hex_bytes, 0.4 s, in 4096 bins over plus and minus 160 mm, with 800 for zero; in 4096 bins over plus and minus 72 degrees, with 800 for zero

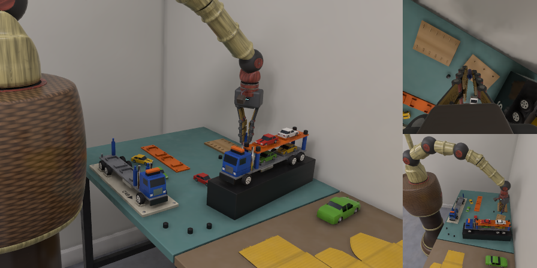R 185 481 1377, 3 100 6, 92 -1 -39, 11. Base. Camera 573, 1 33 94, 100 -4 0

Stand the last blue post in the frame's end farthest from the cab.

42947C6948047EA802FFF800800800
